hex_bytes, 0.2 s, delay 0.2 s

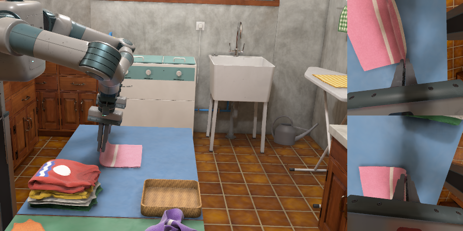R -271 616 1504, -14 99 5, -99 -14 4, 6. L -282 616 1723, -14 99 -5, -99 -14 3, 4. Base. Camera 1476, 1 30 95, 100 -3 0

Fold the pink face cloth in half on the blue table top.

7EE7257BC70180880CF1A8007297B970780E7F6FFF800800800
